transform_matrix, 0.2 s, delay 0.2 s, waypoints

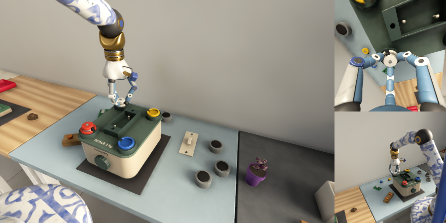R 517 142 169, 0 0 -100, -75 66 0, 34, tips 0 -25 147, 22 12 146, -21 12 146. Base. Camera 133 -267 495, 72 39 -57, 51 -86 5
matrix: -0.662 -0.749 0.001 0.517 -0.749 0.662 -0.003 0.142 0.002 -0.002 -1.000 0.169; gripper: 0.034; thumb: 0.000 -0.025 0.147; index: 0.022 0.012 0.146; middle: -0.021 0.012 0.146
base: 0.000 0.000 0.000

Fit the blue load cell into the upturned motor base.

matrix: -0.665 -0.747 -0.001 0.518 -0.747 0.665 -0.002 0.142 0.002 -0.001 -1.000 0.170; gripper: 0.039; thumb: 0.000 -0.028 0.147; index: 0.023 0.014 0.146; middle: -0.023 0.014 0.146
